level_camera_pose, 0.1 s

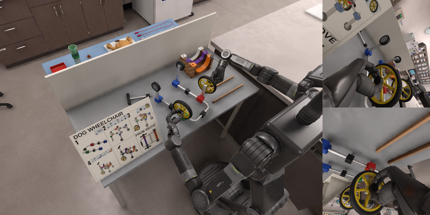R 364 1018 966, -65 0 -76, 19 97 -16, 20, tips 14 27 124, 24 63 125, 7 62 125, -10 43 56, -22 42 51. L 144 1016 710, 65 0 76, 71 -34 -61, 21, tips 15 -28 124, 23 -63 125, 6 -65 125, -10 -42 56, -22 -42 51. Base. Camera 1179, 3 81 59, 100 -3 0
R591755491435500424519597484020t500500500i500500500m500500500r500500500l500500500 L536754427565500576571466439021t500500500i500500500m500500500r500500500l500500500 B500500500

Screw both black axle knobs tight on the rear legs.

R591755492435500424519597484005t504519495i498492497m499495499 L536754427565500576573474437006t500484495i499506498m500507497
